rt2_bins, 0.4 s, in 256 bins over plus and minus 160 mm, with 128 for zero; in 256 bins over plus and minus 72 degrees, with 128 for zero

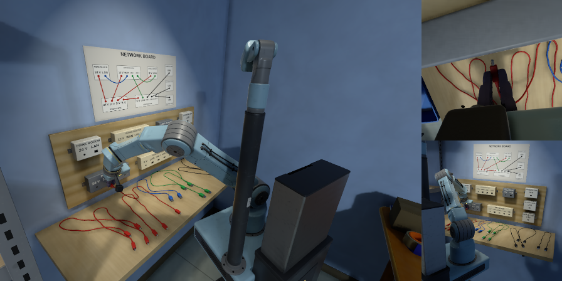R 462 497 974, 40 15 -90, 36 -93 0, 11. Base. Camera -395 556 1496, 76 -54 -36, -56 -83 6

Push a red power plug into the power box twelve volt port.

0 135 131 128 128 128 128 255 128 128 128
